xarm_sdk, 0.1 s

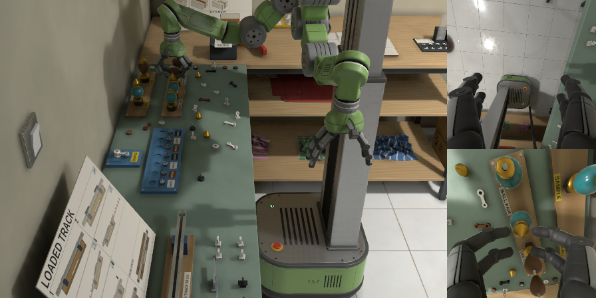R 544 -146 98, 1 0 -100, 97 -22 1, 31, tips 19 -23 131, 18 23 131, -18 22 131, -18 -22 130. L 54 565 209, 0 0 -100, 100 7 0, 126, tips 18 74 147, 18 -74 147, -18 -74 147, -18 74 147. Base. Camera 348 1728 1016, 0 -83 -56, -100 0 -1
right.set_servo_cartesian([544.0, -145.6, 97.8, 179.5, 0.0, 77.0])
right.set_gripper_position(206)
right.move_thumb(18.6, -23.4, 131.1)
right.move_index(18.4, 23.1, 131.0)
right.move_middle(-18.4, 21.7, 130.5)
right.move_ring(-18.4, -21.7, 130.2)
left.set_servo_cartesian([54.0, 565.4, 209.5, 179.9, 0.0, 93.8])
left.set_gripper_position(850)
left.move_thumb(18.4, 74.0, 146.6)
left.move_index(18.4, -74.1, 146.5)
left.move_middle(-18.4, -74.1, 146.5)
left.move_ring(-18.4, 74.1, 146.5)
base.move(0.0, 0.0, 0.0)

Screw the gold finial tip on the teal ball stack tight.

right.set_servo_cartesian([545.1, -145.7, 97.5, 179.6, 0.0, 80.3])
right.set_gripper_position(199)
right.move_thumb(18.5, -22.8, 130.6)
right.move_middle(-18.4, 22.2, 130.7)
right.move_ring(-18.4, -22.2, 130.3)
left.set_servo_cartesian([54.1, 565.5, 209.4, 179.9, 0.0, 93.8])
base.move(0.0, 0.1, 0.0)
